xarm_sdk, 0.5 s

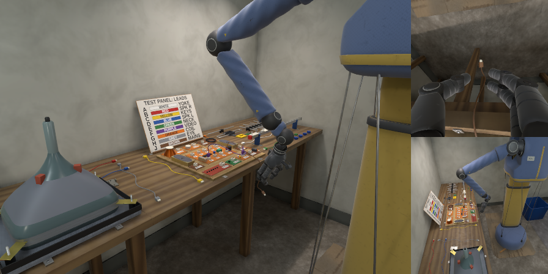R -26 -538 656, -10 -35 -93, 99 -9 -8, 36, tips 0 -30 177, 15 29 178, -15 29 178. Base. Camera 960 194 1232, -60 -75 -29, -78 62 0
arm.set_servo_cartesian([-26.2, -538.0, 656.2, -175.2, 21.1, 86.6])
arm.set_gripper_position(203)
arm.move_thumb(0.0, -30.3, 176.7)
arm.move_index(15.2, 28.6, 178.0)
arm.move_middle(-15.2, 28.5, 178.0)
base.move(0.0, 0.0, 0.0)

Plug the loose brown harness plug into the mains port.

arm.set_servo_cartesian([-15.0, -538.2, 618.8, -158.2, 11.9, 112.2])
arm.set_gripper_position(204)
arm.move_thumb(0.0, -30.4, 176.7)
arm.move_index(15.2, 28.8, 178.0)
arm.move_middle(-15.2, 28.7, 178.0)
